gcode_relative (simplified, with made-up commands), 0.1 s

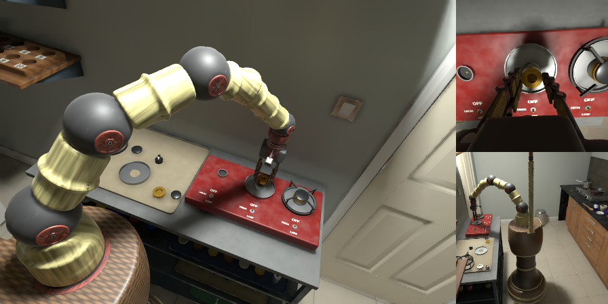R 587 -424 131, 1 0 -100, -4 -100 0, 42. Base. Camera -166 -377 912, 72 11 -68, 28 -95 14

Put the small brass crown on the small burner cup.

G91 G1 X0.3 Y0.8 Z-3.1 A0.0 B0.0 C0.0 S33.0
